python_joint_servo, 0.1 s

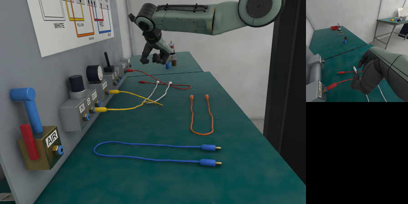R joints 74 9 88 -43 -80 123, 84 -567 113, 4 -57 -82, -100 4 -7, 11, tips 22 35 129, 23 78 130, 8 53 88, -13 49 78. Torso joints 779. Base. Camera 721 157 280, -62 -71 -34, -73 68 -8
arm.servo_j([1.296, 0.148, 1.538, -0.746, -1.388, 2.140])
arm.gripper.move(0.011)
arm.move_thumb(0.022, 0.035, 0.129)
arm.move_index(0.023, 0.078, 0.130)
arm.move_middle(0.008, 0.053, 0.088)
arm.move_ring(-0.013, 0.049, 0.078)
torso.move(0.779)
base.move(0.000, 0.000, 0.000)

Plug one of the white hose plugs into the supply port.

arm.servo_j([1.261, 0.196, 1.450, -0.814, -1.576, 2.411])
arm.gripper.move(0.012)
arm.move_middle(0.008, 0.052, 0.089)
arm.move_ring(-0.013, 0.048, 0.080)
base.move(0.000, 0.000, 0.001)
